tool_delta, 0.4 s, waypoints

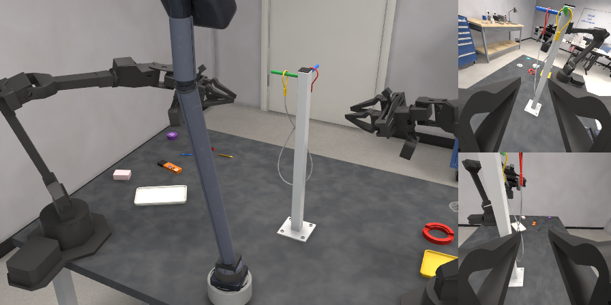R 280 519 1084, -82 24 52, 51 -11 86, 36. L -9 505 1158, 95 27 -18, -15 -15 -98, 36. Camera 851, -1 49 87, 100 2 0

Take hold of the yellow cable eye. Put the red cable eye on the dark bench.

R567482537506511512497 L570529568474519520497
